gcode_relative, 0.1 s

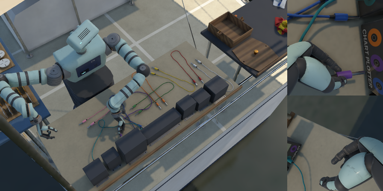R 436 -419 219, 56 66 -50, 17 -68 -71, 18, tips 13 18 105, 13 61 105, 5 37 62. L 590 -83 41, 70 -63 -34, 0 -47 88, 3, tips 12 -28 104, 14 -49 105, 6 -38 53. Base. Camera 1293 -368 1628, -45 31 -84, 61 80 -3

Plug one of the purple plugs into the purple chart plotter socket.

T1 G91 G1 X0.0 Y0.0 Z0.0 A0.0 B0.0 C0.0 S18.7
T2 G91 G1 X4.2 Y0.0 Z-0.5 A0.0 B0.0 C0.0 S0.0
